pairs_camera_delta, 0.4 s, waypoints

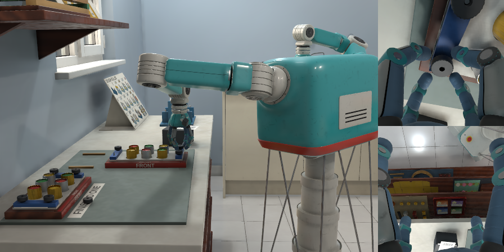R 480 -178 1832, 2 98 20, -77 14 -62, 126, tips 0 -73 123, 72 0 123, 0 72 123, -72 0 123. L -32 74 1622, 2 98 20, -51 19 -84, 37, tips 0 25 123, 24 0 123, 0 -25 123, -25 0 123. Base. Camera 457, -2 -98 -20

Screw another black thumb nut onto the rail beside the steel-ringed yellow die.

R: position x=+0 y=+0 z=+1 | L: position x=+0 y=+0 z=+0 rotation rx=+0.1 ry=+7.1 rz=+1.4 grip=-13 thumb thumb_x=+0 thumb_y=-8 thumb_z=+0 index index_x=-6 index_y=+0 index_z=+0 middle middle_x=+0 middle_y=+6 middle_z=+0 ring ring_x=+6 ring_y=+0 ring_z=+0 | base forward=+0 left=+0 turn_left=+0.0
